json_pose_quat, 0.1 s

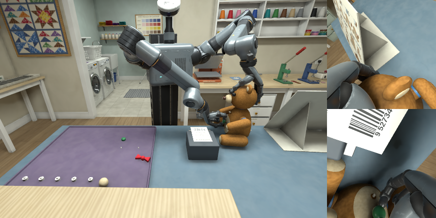R 464 170 80, 34 93 -16, -51 4 -86, 7, tips 17 29 107, 25 60 109, 6 45 63, -14 43 56. L 494 226 213, -11 -36 -92, -32 -87 38, 96, tips 17 14 121, 29 -105 123, 6 -107 124, -17 -96 121. Base. Camera 1067 -293 469, -88 22 -42, 24 97 -2
{"right": {"position": [0.464, 0.170, 0.080], "rotation": [0.647, -0.690, 0.320, 0.051], "gripper": 0.007, "thumb": [0.017, 0.029, 0.107], "index": [0.025, 0.060, 0.109], "middle": [0.006, 0.045, 0.063], "ring": [-0.014, 0.043, 0.056]}, "left": {"position": [0.494, 0.226, 0.213], "rotation": [0.193, 0.966, -0.172, -0.025], "gripper": 0.096, "thumb": [0.017, 0.014, 0.121], "index": [0.029, -0.105, 0.123], "middle": [0.006, -0.107, 0.124], "ring": [-0.017, -0.096, 0.121]}, "base": [0.000, 0.000, 0.000]}

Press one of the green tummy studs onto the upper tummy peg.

{"right": {"position": [0.467, 0.172, 0.078], "rotation": [0.646, -0.691, 0.321, 0.051], "gripper": 0.000, "thumb": [0.018, 0.039, 0.103], "index": [0.024, 0.050, 0.104], "ring": [-0.013, 0.042, 0.056]}, "left": {"position": [0.494, 0.228, 0.200], "rotation": [0.191, 0.966, -0.170, -0.028], "gripper": 0.089, "thumb": [0.018, -0.034, 0.121], "index": [0.026, -0.067, 0.125], "middle": [0.006, -0.081, 0.124], "ring": [-0.017, -0.089, 0.122]}}
